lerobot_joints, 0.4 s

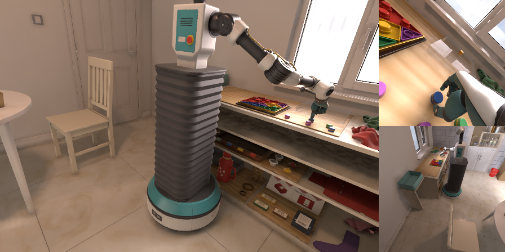R joints 6 55 66 73 -47 -29, 417 -617 841, 2 0 -100, 100 3 2, 25, tips 15 19 124, 15 75 126, 6 43 74, -10 40 66, -21 39 59. Torso joints 409. Base. Camera -940 -750 1215, 72 57 -40, 65 -76 7
{"j1.pos": 5.9, "j2.pos": 55.2, "j3.pos": 66.1, "j4.pos": 73.4, "j5.pos": -46.9, "j6.pos": -29.2, "grip.pos": 26, "thumb_x.pos": 14.7, "thumb_y.pos": 19.2, "thumb_z.pos": 124.2, "index_x.pos": 15.1, "index_y.pos": 74.6, "index_z.pos": 125.8, "middle_x.pos": 6.1, "middle_y.pos": 43.4, "middle_z.pos": 74.3, "ring_x.pos": -9.6, "ring_y.pos": 40.3, "ring_z.pos": 65.9, "little_x.pos": -21.5, "little_y.pos": 39.3, "little_z.pos": 59.4, "t1.pos": 408.7, "forward.pos": 0.0, "left.pos": 0.0, "turn_left.pos": 0.0}

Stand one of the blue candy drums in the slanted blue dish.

{"j1.pos": 6.3, "j2.pos": 54.5, "j3.pos": 65.6, "j4.pos": 72.5, "j5.pos": -46.7, "j6.pos": -29.6, "grip.pos": 26, "thumb_x.pos": 14.7, "thumb_y.pos": 19.4, "thumb_z.pos": 124.3, "index_x.pos": 15.0, "index_y.pos": 74.3, "index_z.pos": 125.8, "middle_x.pos": 6.0, "middle_y.pos": 43.6, "middle_z.pos": 74.5, "ring_x.pos": -9.7, "ring_y.pos": 40.3, "ring_z.pos": 65.7, "little_x.pos": -21.0, "little_y.pos": 39.4, "little_z.pos": 59.3, "t1.pos": 408.7, "forward.pos": 0.0, "left.pos": 0.1, "turn_left.pos": 0.0}
